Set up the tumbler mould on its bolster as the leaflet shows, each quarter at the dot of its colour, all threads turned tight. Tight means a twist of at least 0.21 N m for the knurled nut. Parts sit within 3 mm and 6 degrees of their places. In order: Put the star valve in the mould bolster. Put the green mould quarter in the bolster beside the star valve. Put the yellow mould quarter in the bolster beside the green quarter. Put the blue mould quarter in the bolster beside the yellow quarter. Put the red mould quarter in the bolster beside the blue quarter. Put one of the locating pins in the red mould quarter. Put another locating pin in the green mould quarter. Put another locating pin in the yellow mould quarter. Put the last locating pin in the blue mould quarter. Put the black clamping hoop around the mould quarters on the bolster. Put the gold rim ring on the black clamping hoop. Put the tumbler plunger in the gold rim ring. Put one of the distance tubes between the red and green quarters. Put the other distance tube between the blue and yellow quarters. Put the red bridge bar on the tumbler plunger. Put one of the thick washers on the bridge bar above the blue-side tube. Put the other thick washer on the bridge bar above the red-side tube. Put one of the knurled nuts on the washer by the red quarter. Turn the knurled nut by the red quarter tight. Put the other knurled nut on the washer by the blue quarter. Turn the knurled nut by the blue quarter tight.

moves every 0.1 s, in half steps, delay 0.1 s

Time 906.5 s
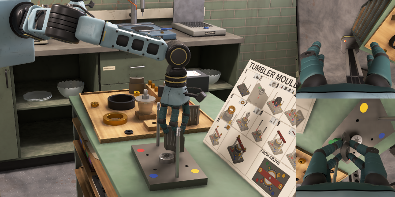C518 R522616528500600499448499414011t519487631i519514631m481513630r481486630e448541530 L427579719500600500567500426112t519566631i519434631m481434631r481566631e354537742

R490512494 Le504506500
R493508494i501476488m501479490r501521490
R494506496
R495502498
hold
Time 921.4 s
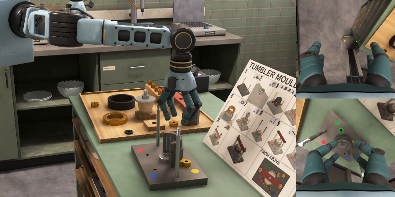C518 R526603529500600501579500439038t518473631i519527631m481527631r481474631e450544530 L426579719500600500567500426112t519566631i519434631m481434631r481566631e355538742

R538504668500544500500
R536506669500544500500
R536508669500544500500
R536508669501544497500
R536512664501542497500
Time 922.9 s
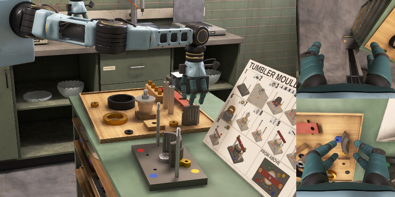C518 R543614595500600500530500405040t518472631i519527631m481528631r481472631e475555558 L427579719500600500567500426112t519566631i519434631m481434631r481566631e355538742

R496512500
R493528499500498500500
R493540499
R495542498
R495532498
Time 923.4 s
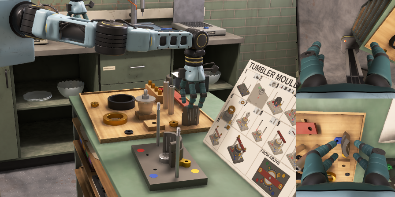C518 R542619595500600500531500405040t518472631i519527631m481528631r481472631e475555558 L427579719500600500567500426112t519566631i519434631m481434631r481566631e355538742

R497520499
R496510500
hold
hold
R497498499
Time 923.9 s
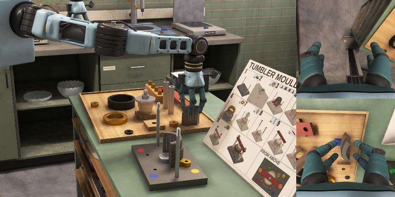C518 R542623595500600500531500405040t518472631i519527631m481528631r481472631e475556558 L427579719500600500567500426112t519566631i519434631m481434631r481566631e355538742

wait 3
R497498499500502500500t500506500i500494500m500495500r500505500
R496498497t500512500i500488500m500489500r500511500
Ri500488500m500489500r500511500
Rt500512500i500488500m500489500r500511500
Rt500501499i500497499m500498499r500502499
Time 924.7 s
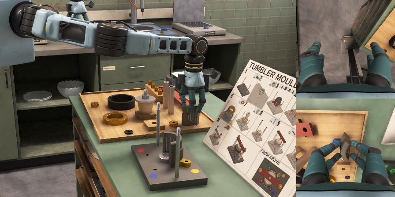C518 R542623595500600500530500405019t518483631i519517631m481519631r481481631e475556558 L427579719500600500567500426112t519566631i519434631m481434631r481566631e355538742

Rt500506498i500490496m500491497r500509497
Rt500511495i500482492m500484493r500517493
Rt500516493i500478489m500478490r500522490
Ri500480490m500481491
Rt500514494
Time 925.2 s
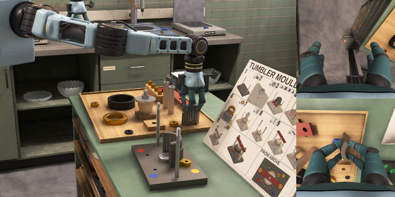C518 R542623595500600500530500405011t518486630i519513630m481513629r481485630e475556558 L427579719500600500567500426112t519566631i519434631m481434631r481566631e355538742

hold
R496496497
hold
hold
hold
hold
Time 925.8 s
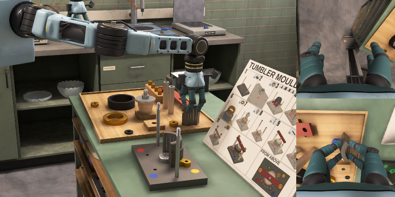C518 R542623595500600500530500405011t518486630i519513630m481513629r481485630e475556558 L427579719500600500567500426112t519566631i519434631m481434631r481566631e355538742

R496470495500504500500
R495444489500512500500
R494412469500538500500
R490392447500568500500
R489392426500594500500
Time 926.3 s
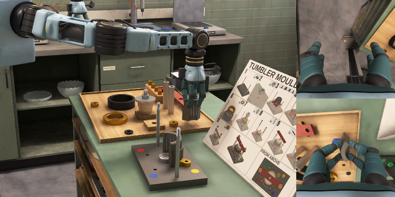C518 R542615592500600500520500402011t518486630i519513630m481513629r481485630e475555556 L427579719500600500567500426112t519566631i519434631m481434631r481566631e355538742

R488406413500610500500
R487424407500616500500
R486438405500618500500
R487446407500618500500
R485452408500620500500
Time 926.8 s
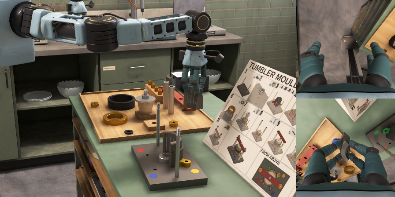C518 R541599575500600500449500414011t518486630i519513630m481513629r481486630e469550548 L427579719500600500567500426112t519566631i519434631m481434631r481566631e354538742

R482452407500620500500
R479454408498620501500
R475454410498620501500
R471454412498620501500
R467454412500618500500e470494470
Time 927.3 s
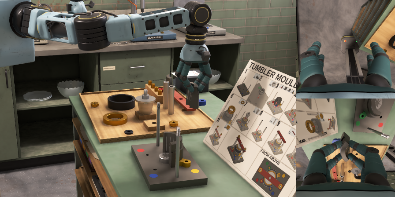C518 R538591557500600500402500479011t518486630i519513630m481513629r481486630e464547541 L427579719500600500567500426112t519566631i519434631m481434631r481566631e354538742

R462454414499618498500e468496471
R458454416500618500500
R454454418498620501500
R451454419500620500500
R447454421498620501500
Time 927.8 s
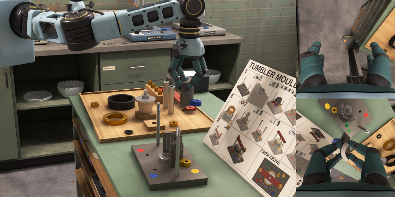C518 R531583540500600500417500556011t518486630i519513630m481513629r481486630e457546535 L427579719500600500567500426112t519566631i519434631m481434631r481566631e354538742

R443458423500620500500
R442464424500618500500
R440478424500618500500e450478473
R440498424498618501500e446478475
R443536425498616501500
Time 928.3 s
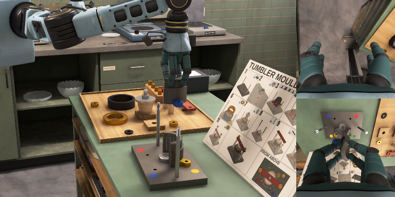C518 R521578524500600501483499599011t518486630i519513630m481513629r481486630e448544529 L427579719500600500567500426112t519566631i519434631m481434631r481566631e354538742

R444574429498610501500i500481491m500481490
R453612443500590500500
R464634457500566500500e464524484
R475634474500542500500
R482618486500524500500
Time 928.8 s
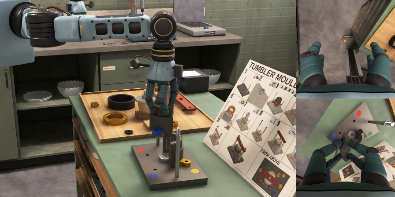C518 R512596512500600500545500589011t518486630i519513630m481513629r481485630e437543525 L427579718500600500567500426112t519566631i519434631m481434631r481566631e355538742

R489592496
R493566499499506498500
R494538501
hold
R496500500500500500500
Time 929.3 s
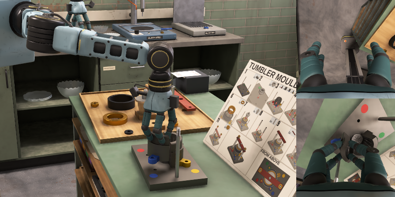C518 R511613511500600500552500585011t518486630i519513630m481513629r481485630e436547524 L427579719500600500567500426112t519566631i519434631m481434631r481566631e354538742

R496494500
hold
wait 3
R495492503
hold
hold
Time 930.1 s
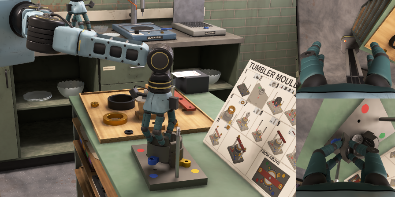C518 R511614511500600500552500585011t518486630i519513630m481513629r481485630e436547524 L427579719500600500567500426112t519566631i519434631m481434631r481566631e355538742

R496494502
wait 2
R501502506499502498500
R502508510501504497500
R504514514
R504514514
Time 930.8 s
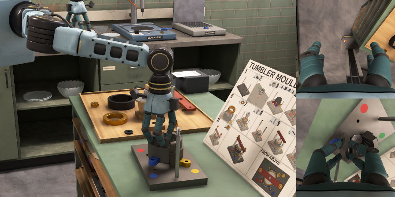C518 R511615512500600500553499585011t518486630i519513630m481513629r481486630e436547524 L427579719500600500567500426112t519566631i519434631m481434631r481566631e355538742

R503514512
R502512508
R501510506
R500506504
R498502505
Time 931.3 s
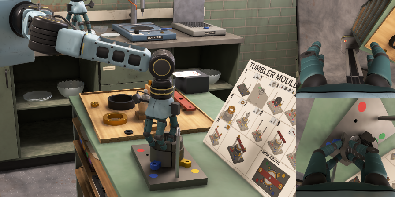C518 R513619514501600501554499584011t518486630i519513630m481512629r481485630e437547525 L427579719500600500567500426112t519566631i519434631m481434631r481566631e355538742

hold
hold
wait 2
R496498502t500507498i500490497m500490496r500511496
R496494502t500500501i500501500m500499500r500499500
R496472502t500498500i500502500m500502500r500498500
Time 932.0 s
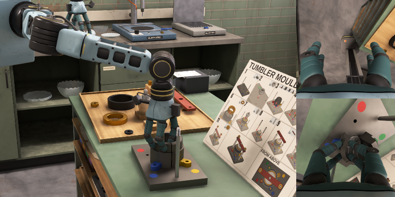C518 R513620514501600501554499584012t518485630i519513630m481513629r481485630e438548525 L427579719500600500567500426112t519566631i519434631m481434631r481566631e355538742

R497444504t500497500i500503500m500503500r500497500e495496498
R499406516500494500500e492492497
R499380536498488501500i500503500m500503500
R503376572496474502500t500498500i500504500m500504501r500498500
R505388608495460503500t500497500m500504501
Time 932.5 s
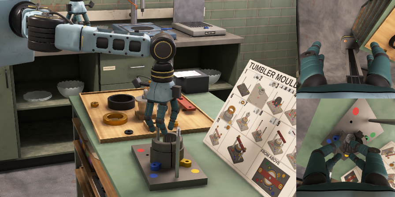C518 R513606518501600501551499586019t518482630i519517630m481516630r481482630e436546524 L427579719500600500567500426112t519566631i519434631m481434631r481566631e355538742

R507414641493448503500i500503500m500504501r500498500
R509438659493442503500r500498501e541498516
R509462668493438503500t500499501i500501501
R510478675492436502500
R509492677492434502500
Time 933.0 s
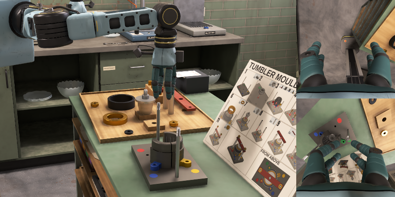C518 R515591545500600495518505598025t518479631i519520631m481520631r481479631e441544526 L427579719500600500567500426112t519566631i519434631m481434631r481566631e355538742

R507500678492434502500
R507508678493434499500
R507512678493434499500
R507516678493434499500
R509518677494434496500
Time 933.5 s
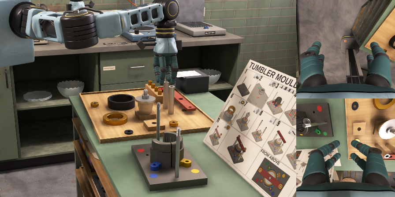C518 R518592580503599489474511596026t518479631i519521631m481520631r481479631e456546535 L427579719500600500567500426112t519566631i519434631m481434631r481566631e355538742

R508518676494434496500
R508518676495436494500e584526606
R508516676495436494500
R506516676495436494500
R508518676495434494500
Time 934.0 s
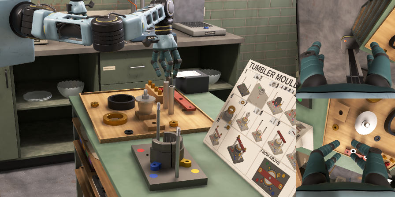C518 R521596614510599487436516575026t518479631i519521631m481520631r481479631e473551554 L427579719500600500567500426112t519566631i519434631m481434631r481566631e355538742

R508518676496434491500
R508520676498434490500
R507522674498434490500
R507524674498436490500
R508526671499436489500
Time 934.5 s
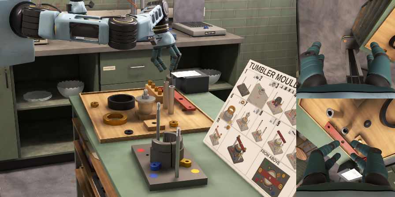C518 R523600648519598491411522539026t518479631i519521631m481520631r481479631e483555580 L427579719500600500567500426112t519566631i519434631m481434631r481566631e355538742

R508530667499438489500
R508534658501440488500
R507538636502448490500
R507538612503456492500
R506538579501468493500
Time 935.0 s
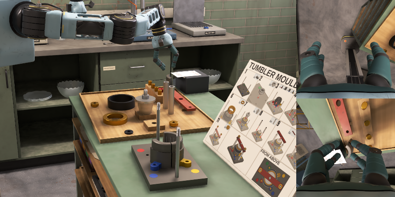C518 R525607680527596499404527502026t518479631i519521631m481520631r481479631e481557608 L426579719500600500567500426112t519566631i519434631m481434631r481566631e355538742

R504536551502478495500
R503528525
hold
hold
hold
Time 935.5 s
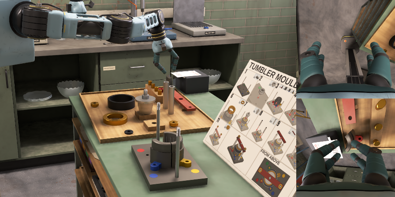C518 R526613689529596503405529490026t518479631i519521631m481520631r481479631e477558618 L426579719500600500567500426112t519566631i519434631m481434631r481566631e355538742

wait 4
R500500496
hold
hold
hold
R497516495
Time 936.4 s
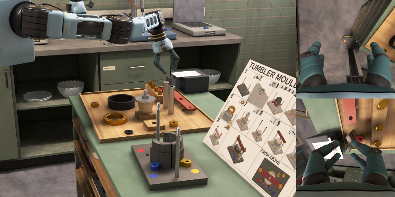C518 R527613689529596503405529490026t518479631i519521631m481520631r481479631e477559618 L426579719500600500567500426112t519566631i519434631m481434631r481566631e355538742

R499534494
R499546494
R498548496
R496538497
R496526497
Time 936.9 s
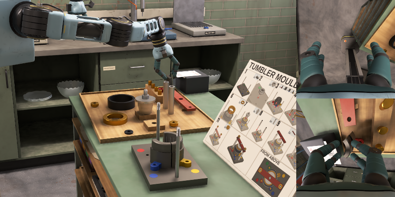C518 R527620688529596503405529490026t518479631i519521631m481520631r481479631e476561618 L426579719500600500567500426112t519566631i519434631m481434631r481566631e355538742

hold
hold
hold
hold
R496498497t500506500i500494500m500495501r500505500
R495498498500502500500m500491501
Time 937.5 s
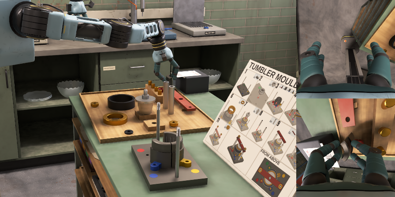C518 R527622688529596503405529490026t518479631i519521631m481520631r481479631e476563618 L426579719500600500567500426112t519566631i519434631m481434631r481566631e355538742

Rt500506500i500494500m500496501r500505500
Rt500506500i500494500m500495500r500505500
Rt500501500m500500499r500505500
Rt500504499i500494498m500493498r500505499
Rt500510495i500485493m500484493r500513494
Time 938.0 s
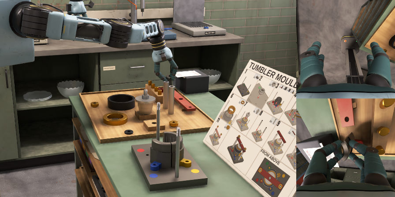C518 R526622688529596503405529491015t518485632i519515632m481516632r481485632e476563618 L426579719500600500567500426112t519566631i519434631m481434631r481566631e355538742

Rt500516493i500476488m500475489r500520490
R498494496t500517492i500475487m500474487r500523488
R497472495
R495442489m500476488
R487402468499504498500
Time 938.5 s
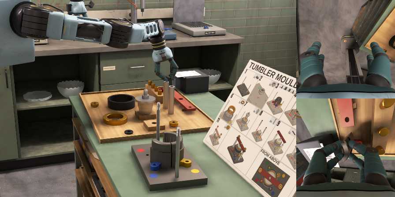C518 R527622688528596503405529491011t518487631i519513631m481514631r481486631e476563618 L427579719500600500567500426112t519566631i519434631m481434631r481566631e355538742

R479376441499508498500r500521489
R467364407500512500500
R460372377500514500500
R456390355500516500500e523466363
R452406343500518500500e511468355
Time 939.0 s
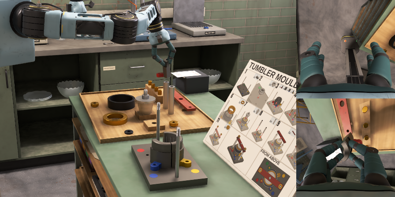C518 R522599674530596501405530497011t518487630i519514631m481514631r481487630e482555603 L426579719500600500567500426112t519566631i519434631m481434631r481566631e354538742

R451422335498520501500e498474355
R449430332499520503500e484478355
R448438330499520503500e471480354
R450442329499520503500
R454442327498522501500
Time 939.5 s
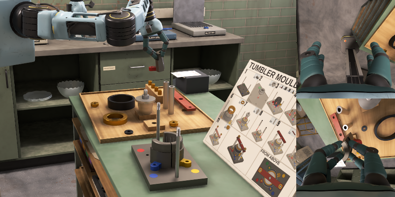C518 R513586642530595498405530509010t518487630i519514631m481514631r481487630e481551573 L427579719500600500567500426112t519566631i519434631m481434631r481566631e355538742

R459442325496522502500
R463440325498522501500
R468440325498522501500
R472442325498522501500
R477442325498520501500e397498405
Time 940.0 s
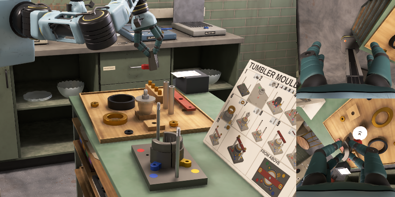C518 R507575608529596494407530522010t518487630i519514631m481514631r481487630e467547545 L427579719500600500567500426112t519566631i519434631m481434631r481566631e355538742

R481442325498520501500e394502417
R485442323498520501500e389490429
R489446322498522501500e382470438
R493450322498522501500e374444449
R497462320498522501500e374434462
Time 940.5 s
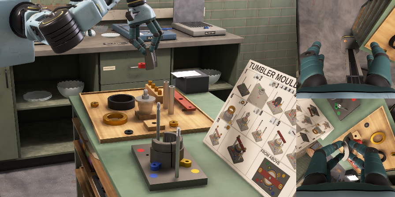C518 R505566574527596490411529535010t518487630i519514631m481514631r481487630e445545528 L427579719500600500567500426112t519566631i519434631m481434631r481566631e355538742

R498484322497522499500t501514494i500475487m500475487r500520490e386448474
R497522331497520499500
R498564346496518497500
R499606372497516499500
R499636399499512498500e450522493
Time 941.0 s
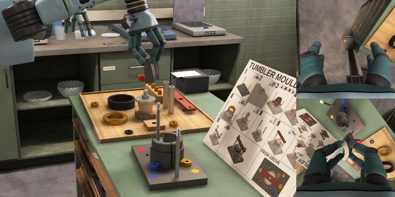C518 R505569541525596487416529546011t518487630i519514631m481514631r481487630e424538522 L427579719500600500567500426112t519566631i519434631m481434631r481566631e355538742

R495652429499508498500e462528494
R493658452499506498500e480528496
R493646470e492524497
R492626484e499518498
R494598492e506516499
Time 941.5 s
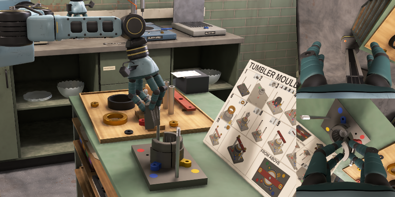C518 R505599528525596485418529550011t518487630i519514631m481514631r481487630e416542521 L427579719500600500567500426112t519566631i519434631m481434631r481566631e355538742

R495572498
R496542500
hold
hold
hold
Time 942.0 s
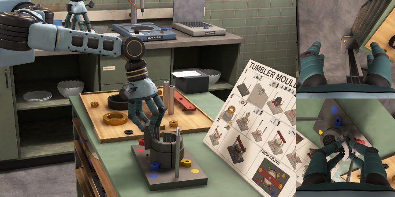C518 R505611527525596485419529550011t518487630i519514631m481514631r481487630e417544521 L427579719500600500567500426112t519566631i519434631m481434631r481566631e355538742

hold
hold
hold
R495492503
R495492504
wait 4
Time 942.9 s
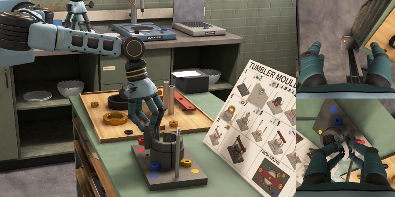C518 R505611528525596485419529550011t518487630i519514631m481514631r481487630e417544521 L427579719500600500567500426112t519566631i519434631m481434631r481566631e355538742

R503502496502498504500
R509508491504496509500
R516514486508494512500
R517516485509494514500
R516516488
R511516490
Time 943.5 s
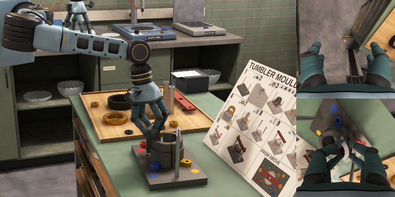C518 R507614526520597489416523549011t518487630i519514631m481514631r481487630e422545521 L427579719500600500567500426112t519566631i519434631m481434631r481566631e355538742

R506514495
R503512496
R501508497i499474486r499520490
R500508496
R498504496
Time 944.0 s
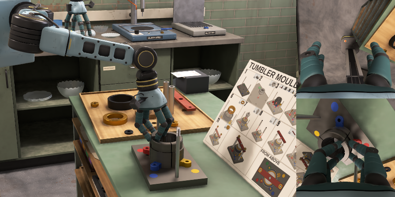C518 R510618525518598490415520548010t518487630i519513631m481514631r481487630e426546522 L427579719500600500567500426112t519566631i519434631m481434631r481566631e355538742

R497500499
hold
hold
R498498501t500510496i500480490m500480491r500515493
R498494501t500503499i500493497m500493497r500505498
R497470499t500499500i500501500m500501500r500499500
